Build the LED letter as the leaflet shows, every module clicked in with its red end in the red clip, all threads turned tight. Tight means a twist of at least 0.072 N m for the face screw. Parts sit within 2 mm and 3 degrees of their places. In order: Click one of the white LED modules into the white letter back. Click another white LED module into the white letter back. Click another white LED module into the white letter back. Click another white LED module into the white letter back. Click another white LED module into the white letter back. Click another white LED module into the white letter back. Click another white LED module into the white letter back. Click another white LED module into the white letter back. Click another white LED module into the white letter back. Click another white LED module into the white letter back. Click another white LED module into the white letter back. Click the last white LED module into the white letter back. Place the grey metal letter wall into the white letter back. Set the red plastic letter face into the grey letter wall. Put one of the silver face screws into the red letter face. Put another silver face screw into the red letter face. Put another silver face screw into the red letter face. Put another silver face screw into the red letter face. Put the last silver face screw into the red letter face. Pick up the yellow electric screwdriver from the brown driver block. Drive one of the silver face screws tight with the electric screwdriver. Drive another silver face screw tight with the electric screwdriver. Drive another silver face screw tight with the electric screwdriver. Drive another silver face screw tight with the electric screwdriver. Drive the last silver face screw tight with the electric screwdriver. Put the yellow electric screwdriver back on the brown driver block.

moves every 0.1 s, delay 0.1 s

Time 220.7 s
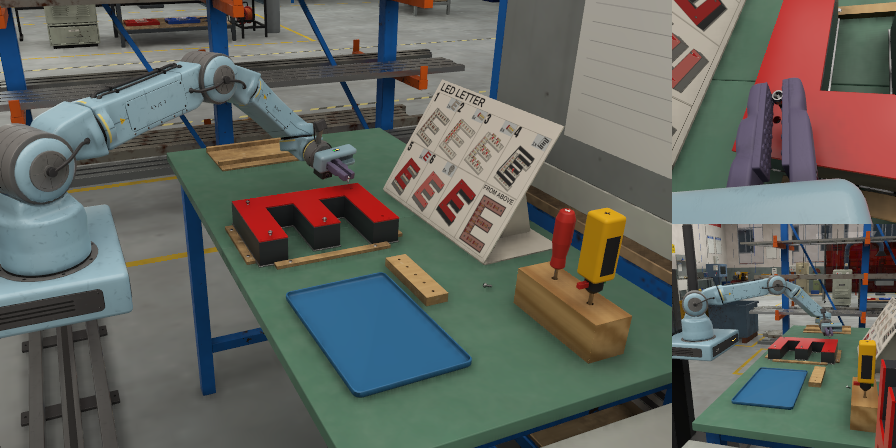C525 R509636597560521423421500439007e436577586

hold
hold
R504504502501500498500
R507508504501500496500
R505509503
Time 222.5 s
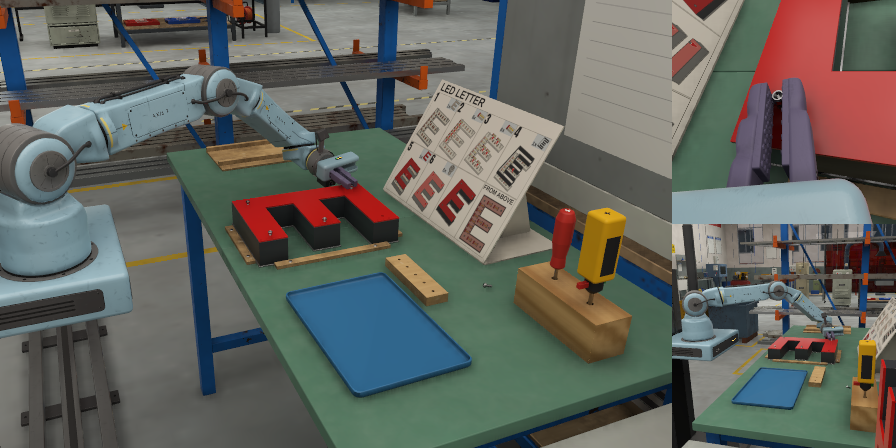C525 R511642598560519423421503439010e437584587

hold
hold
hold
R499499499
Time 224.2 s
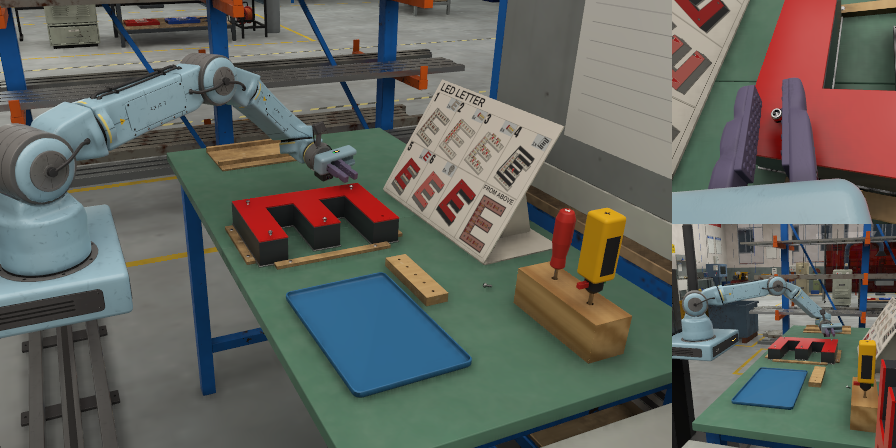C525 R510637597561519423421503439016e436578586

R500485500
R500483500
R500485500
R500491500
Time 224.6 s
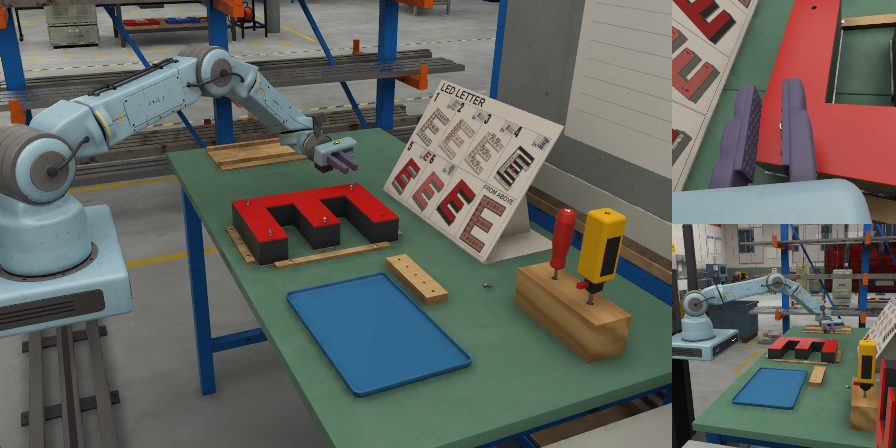C525 R510630597561519423421503439016e435573586

hold
hold
hold
B500494500
B500484500
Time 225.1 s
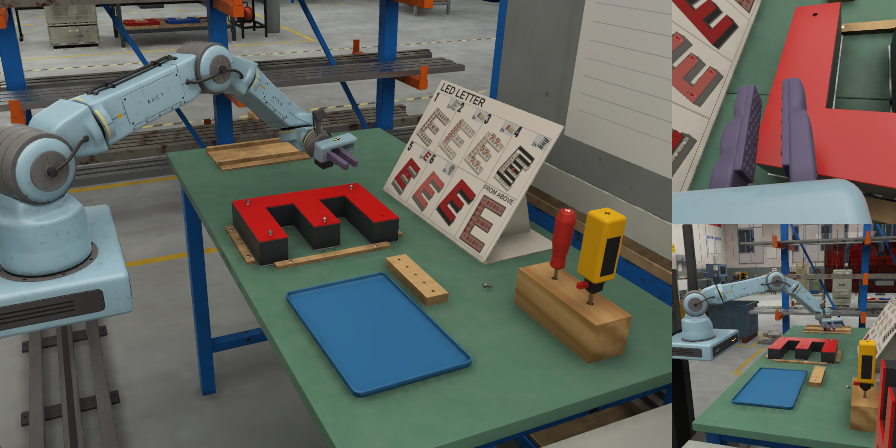C525 R510630597560519423421503439016e435572585

B500472500
B500462499
B500452499
B500446499
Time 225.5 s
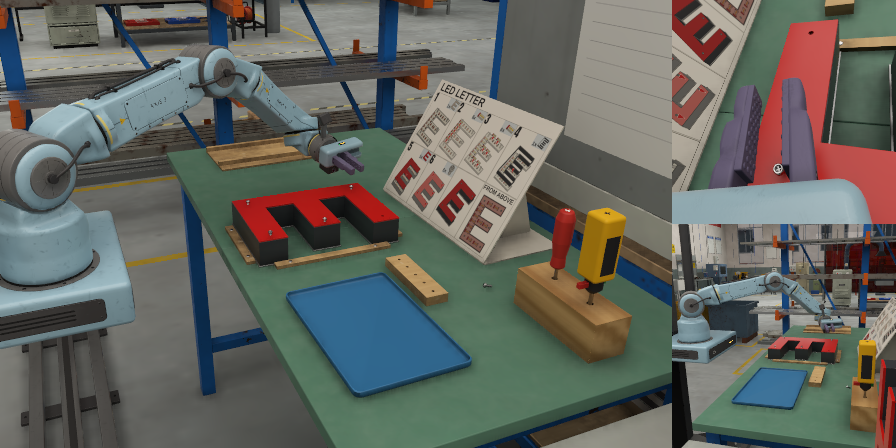C525 R515630584560519423421503439016e441572571

B500441500
B500438500
B500436500
B501437499
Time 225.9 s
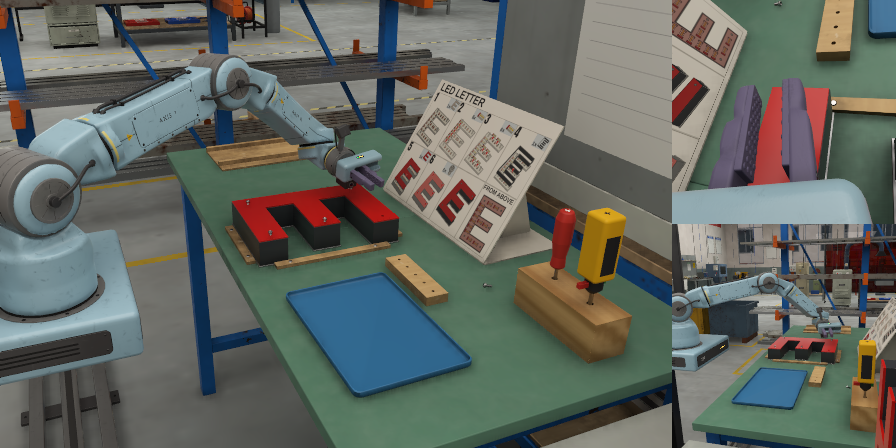C525 R527630557560519423421503439016e452572546

B501441499
B500447499
B500454500
B500464500
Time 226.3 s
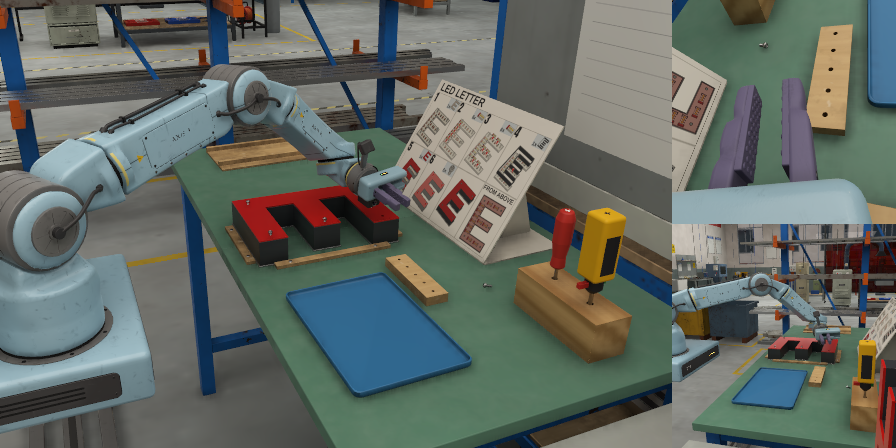C525 R536630535560519422421503439016e461572524

B500474500
B500485500
hold
hold
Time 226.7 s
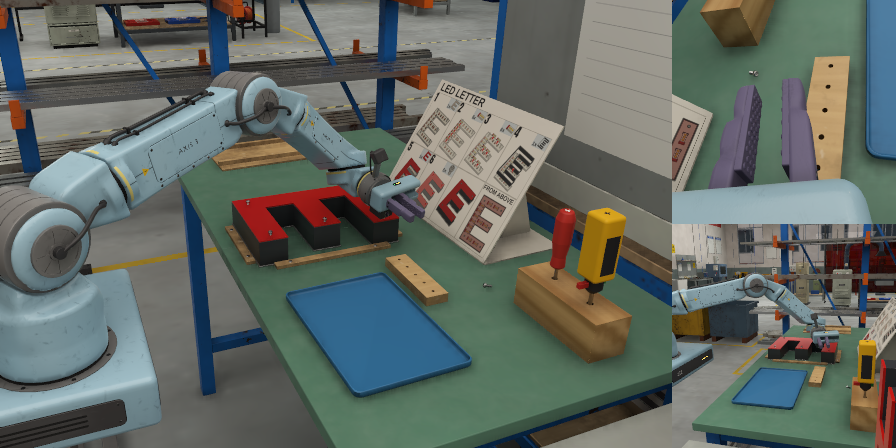C525 R539630527560519422421503439016e464572517

hold
hold
hold
hold
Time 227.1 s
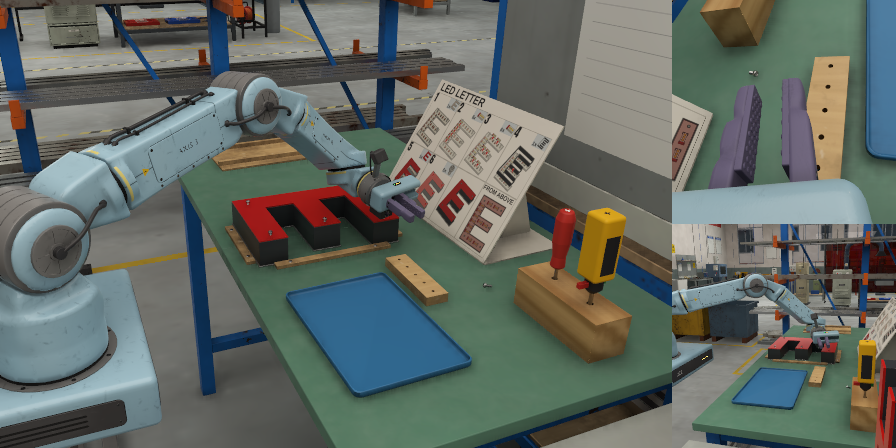C525 R539630528560519422421503439016e464572517

R498495494505509502500
R496491488511519505500
R496493482516528506500
R494499479521534506500
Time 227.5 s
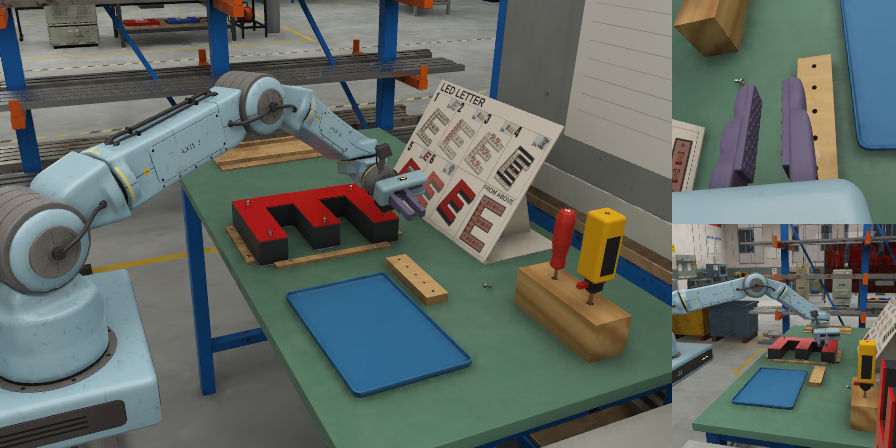C525 R537627523538534414408506462016e468572514

R494503478524538504500
R495503480524539501500
R500504484524539498500
R506504487524539495500
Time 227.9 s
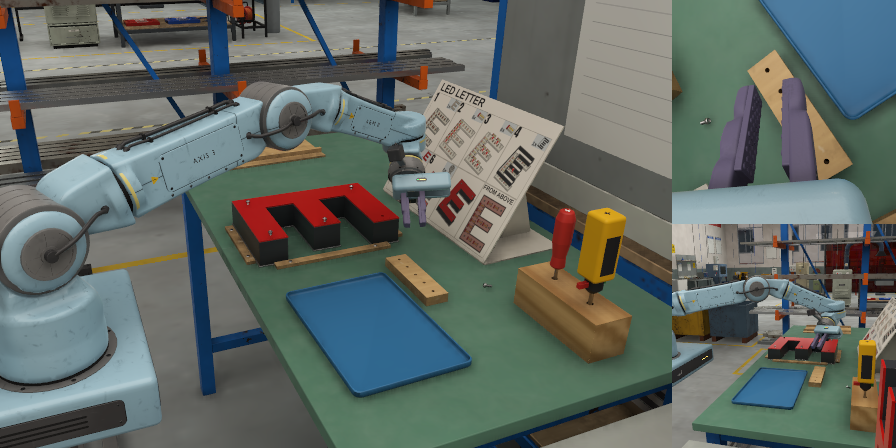C525 R536628515490564424402508520016e480574503

R513504491524539492500
R519503495522538489500
R525502499519537487500
R530502502518536485500
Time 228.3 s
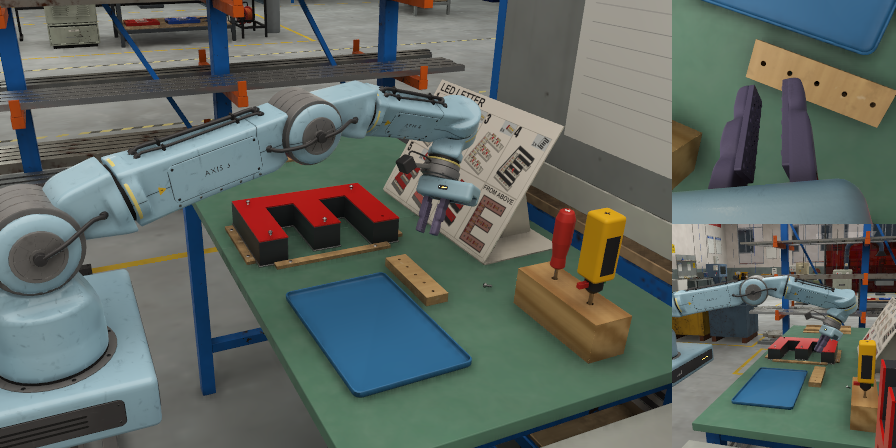C525 R543630513469587462430506571016e491574489

R537503504516536482500
R541501506514537480500
R543507506511536479500
R543514505508534478500
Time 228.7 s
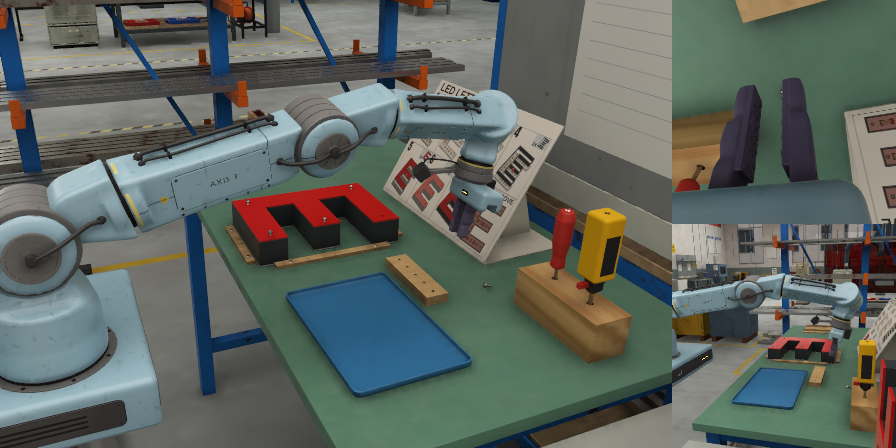C525 R560631515485599494478503598016e496574480

R532526504505525484500
R517537503503513491500
R507538501
R502533500500501499500
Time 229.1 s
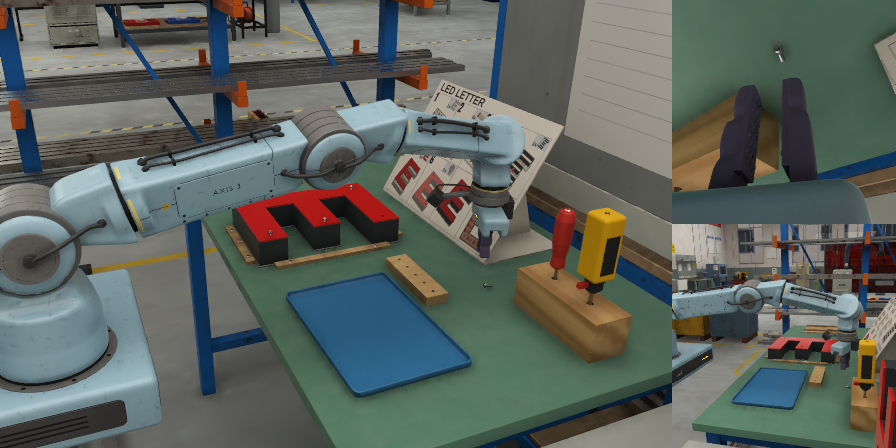C525 R569646516499600500501500600016e497580478

R500522501
hold
R500501500
hold
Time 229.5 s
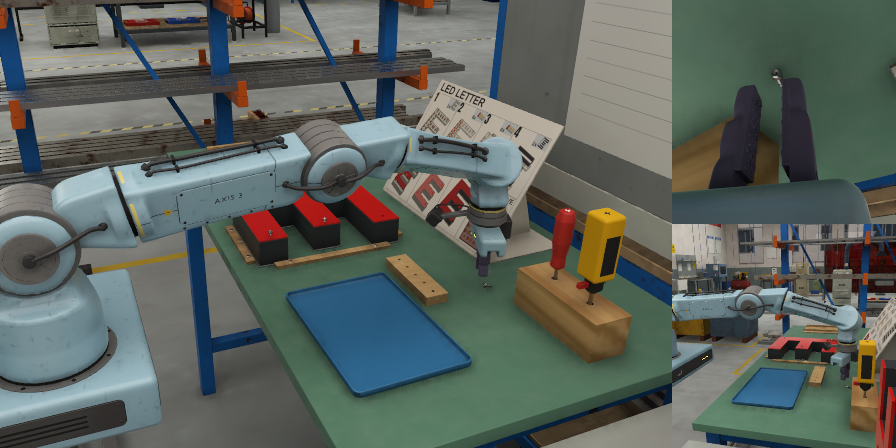C525 R569650516500600500502500600016e498583479

hold
R502503499500497495500
R504506499500494490500
R503507499500492488500
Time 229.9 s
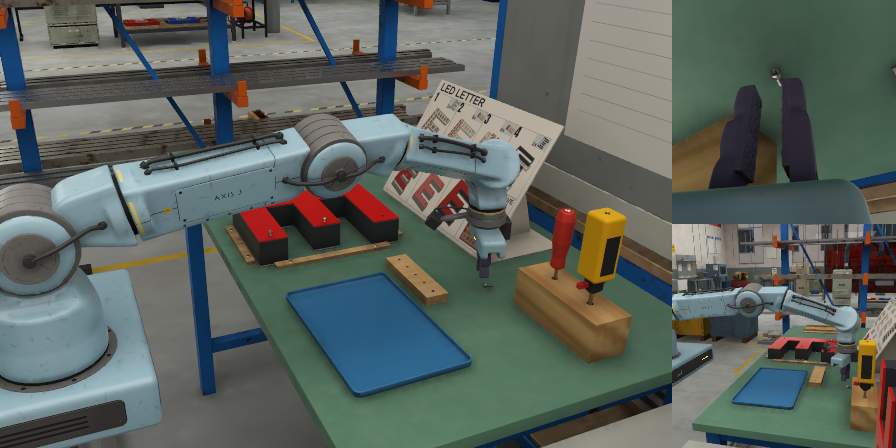C525 R570652515509600500496500600016e498578477

R502510501500493490500
R501512501501496493500e502493494
R501511500
R501507499
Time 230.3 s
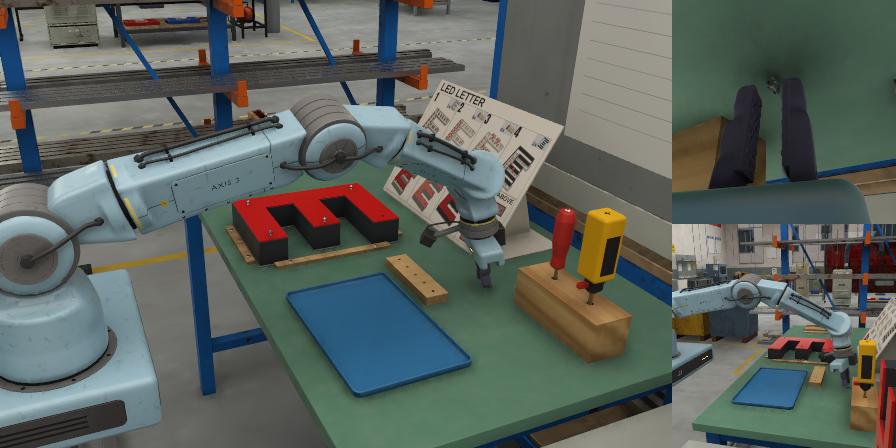C525 R570656515517598502490500600016e498573475

R500504500
R500504500
R500504500
R500503500
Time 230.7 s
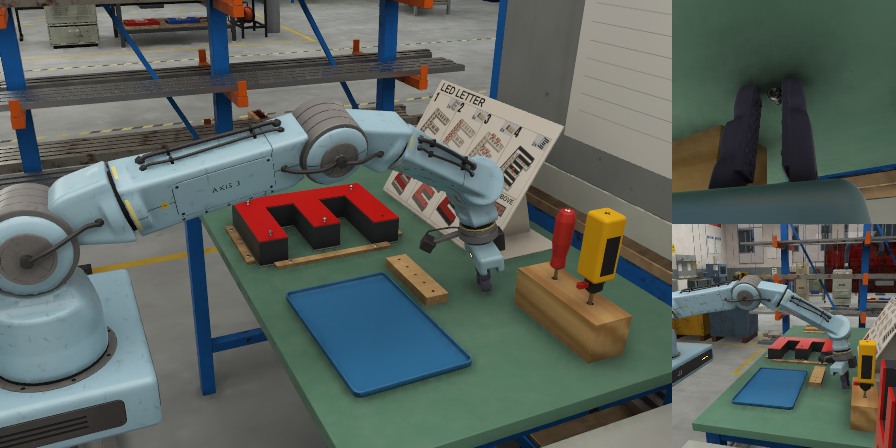C525 R570658515517598502490500600016e498574475

R500502500
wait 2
R501501499
hold
R502500498
R502500498500499500492
R501500498
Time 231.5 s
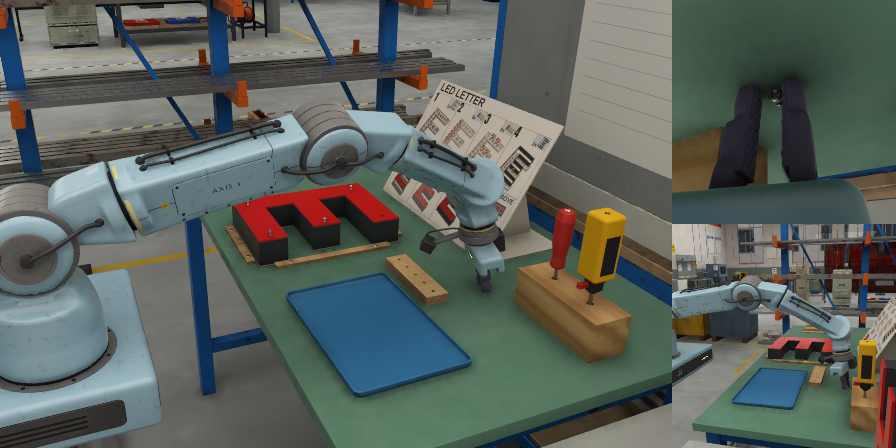C525 R571658515517598502490500600015e498575475

hold
R500500500500500500497
hold
hold
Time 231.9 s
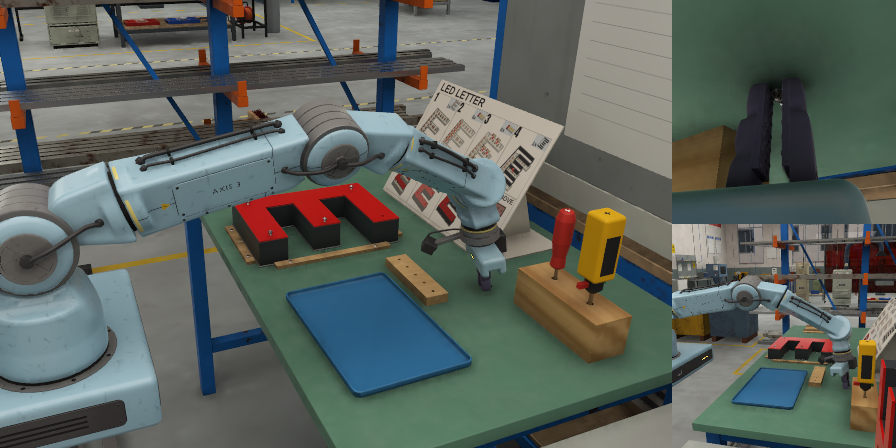C525 R571658514517599502490500599008e498575474

hold
hold
R500488500
R499474500
R498461500500501501500
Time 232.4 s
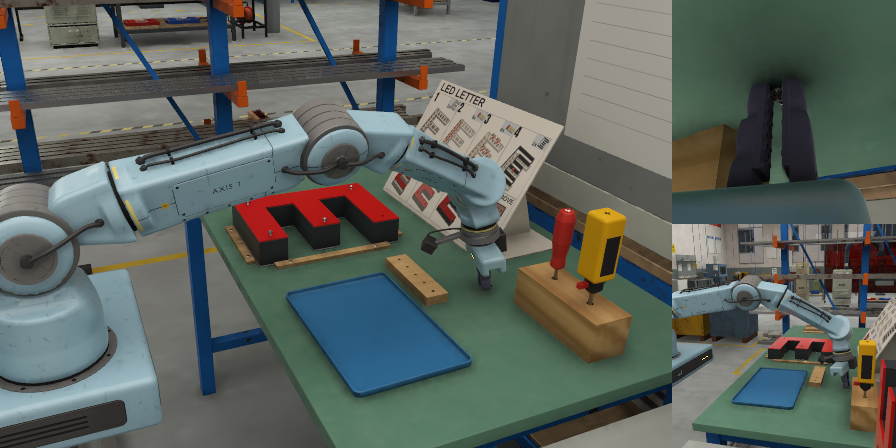C525 R571653514517598502490500599007e497571474

R493456502500503503500
R477464506500510511500
R461477511500518519500
R452490514501522525500
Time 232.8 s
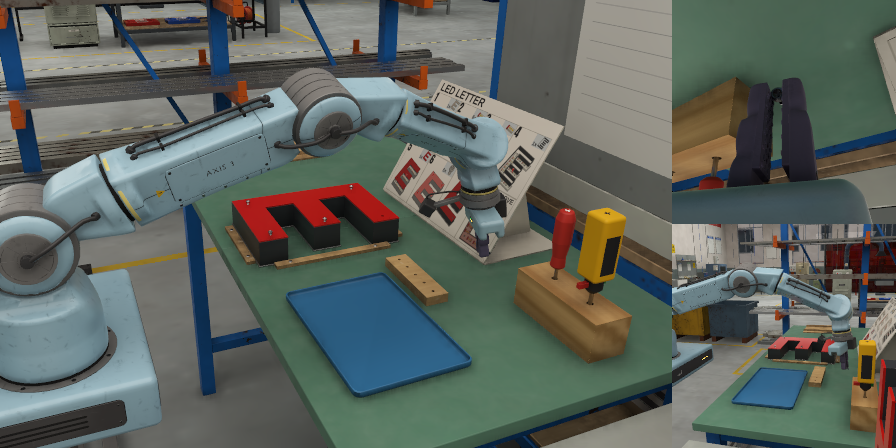C525 R564638516506600501501499600007e494562475

R448497517504524527500
R448500522507526528500
R452500527510527529500
R459499534514528529500
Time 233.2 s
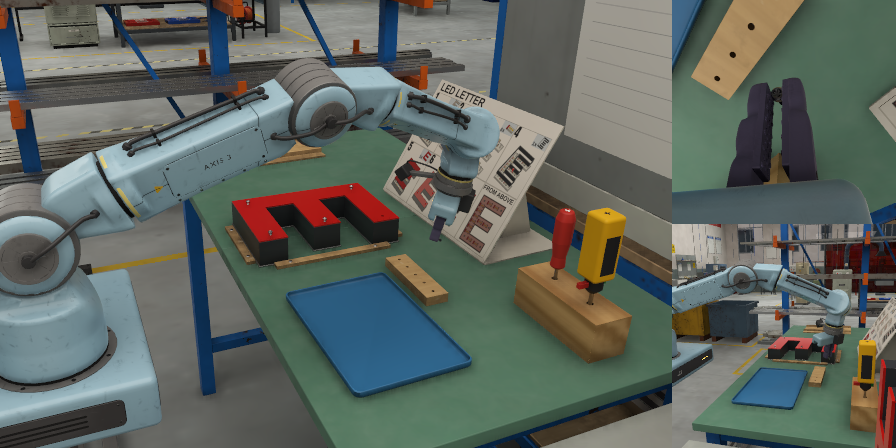C525 R542636525470594513538499593007e494561474

R469498540517527527500
R478497547520527525500e512518485
R487497552522528523500
R494497553524527520500
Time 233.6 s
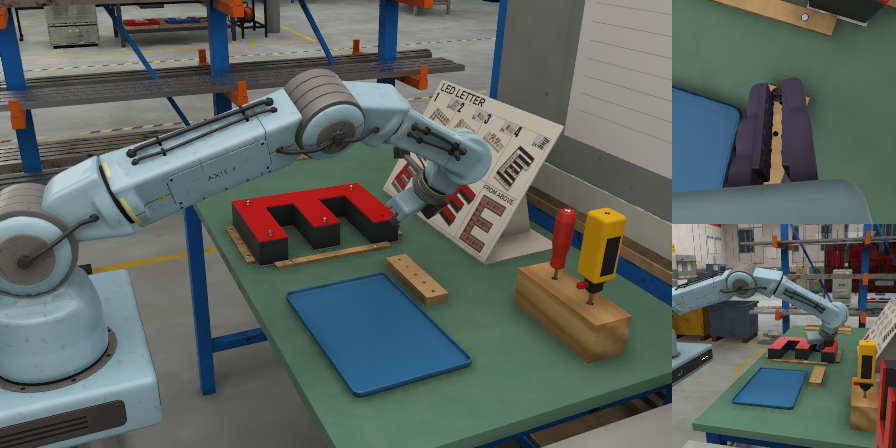C525 R530635544451570552572499570007e498567469

R497498552524526517500
R500504539519521512500
R501509523512513507500
R501508510506507503500
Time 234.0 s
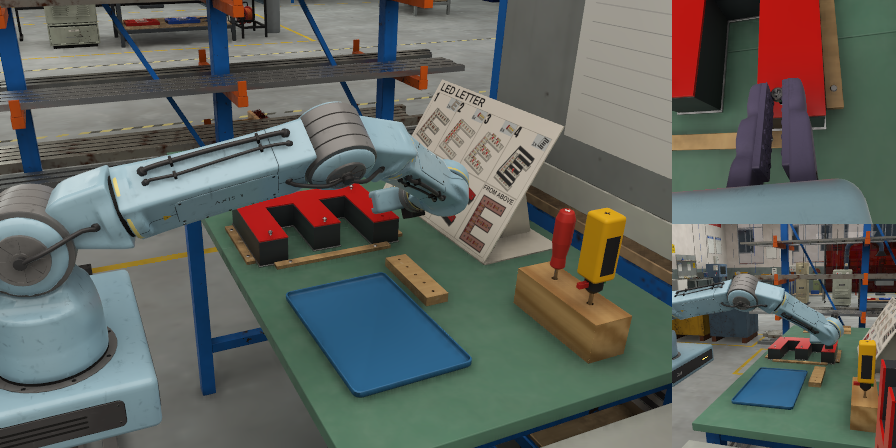C525 R529635563461540583591500542007e501577466

hold
hold
hold
hold
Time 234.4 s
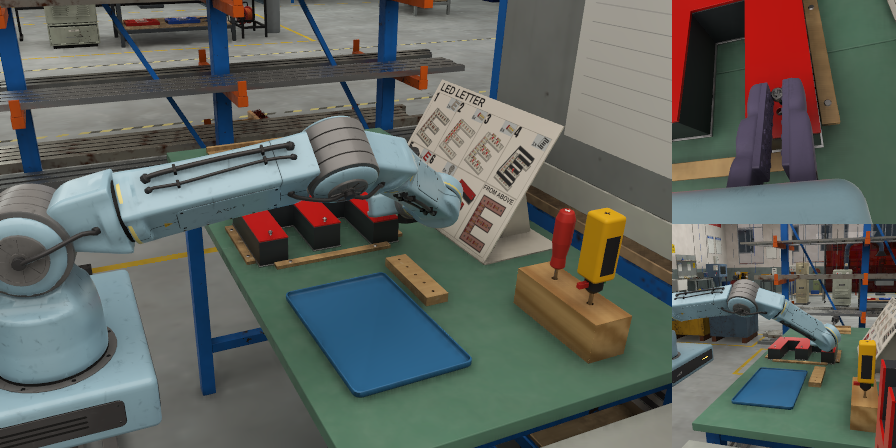C525 R529637564464537586592500539007e502578465

hold
R500501501
hold
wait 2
R497504499
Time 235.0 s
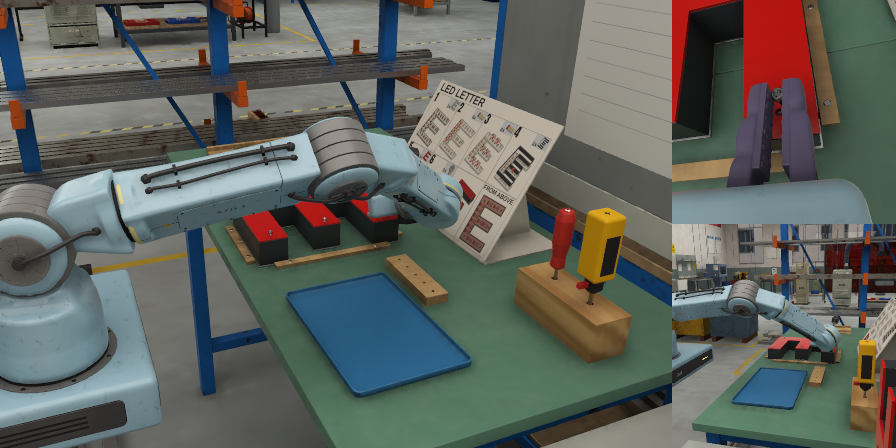C525 R529637565464537586592500538007e502578466

R495507498
R496507498
R499505499
R500504500
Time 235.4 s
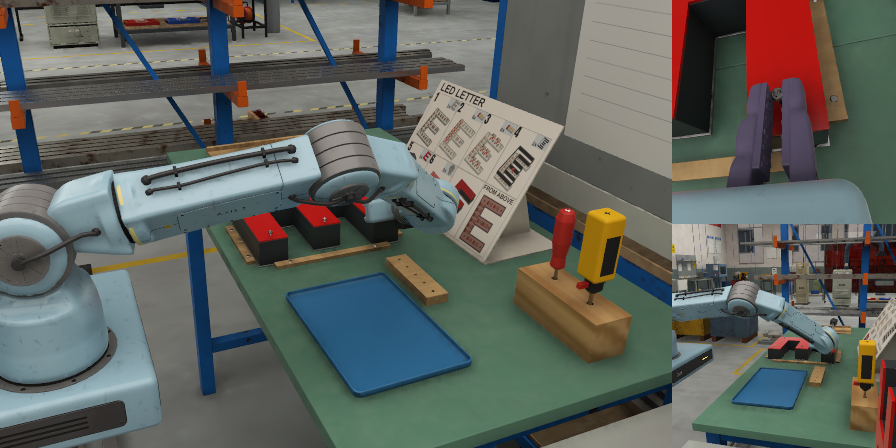C525 R527640564464537586592500538007e502579465

R500503500
R500502500
R500503500
hold
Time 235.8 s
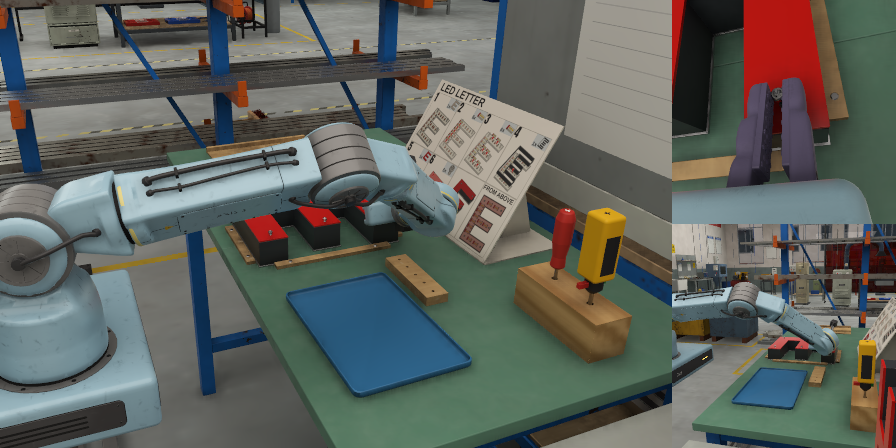C525 R527641564464537586592500538007e502580465

hold
hold
R500502500
R501504500
hold
